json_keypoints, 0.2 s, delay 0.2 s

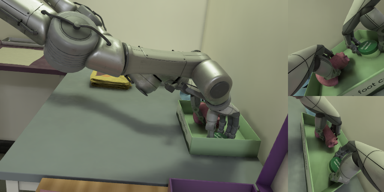R 822 -187 26, 0 0 -100, 72 69 0, 46, tips 13 19 134, 25 80 135, 7 83 135, -11 75 131. L 821 -66 30, 27 0 -96, -96 2 -27, 16, tips 17 -43 134, 24 -82 135, 6 -68 142, -11 -66 132. Base. Camera 534 -1009 467, 8 93 -36, 100 -5 8
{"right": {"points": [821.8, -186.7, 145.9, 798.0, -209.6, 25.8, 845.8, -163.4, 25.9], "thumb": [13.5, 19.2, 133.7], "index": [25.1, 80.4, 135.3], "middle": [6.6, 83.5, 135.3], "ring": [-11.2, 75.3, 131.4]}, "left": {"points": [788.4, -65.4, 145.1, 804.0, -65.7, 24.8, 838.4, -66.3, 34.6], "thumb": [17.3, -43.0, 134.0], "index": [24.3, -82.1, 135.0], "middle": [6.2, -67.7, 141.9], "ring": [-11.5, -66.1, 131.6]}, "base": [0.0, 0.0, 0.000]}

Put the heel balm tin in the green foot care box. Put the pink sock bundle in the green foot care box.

{"right": {"points": [821.6, -186.8, 144.8, 796.4, -211.1, 24.9, 846.3, -163.0, 24.7], "thumb": [13.5, 18.5, 133.6], "index": [25.1, 81.4, 135.3], "middle": [6.5, 85.9, 135.4], "ring": [-11.3, 77.2, 131.5]}, "left": {"points": [786.2, -64.9, 140.7, 771.0, -64.7, 11.5, 867.2, -66.2, 39.0], "thumb": [9.9, 1.4, 131.9], "index": [25.3, -98.0, 135.5], "middle": [5.8, -98.8, 134.3], "ring": [-11.5, -95.6, 131.6]}, "base": [0.1, 0.1, 0.000]}
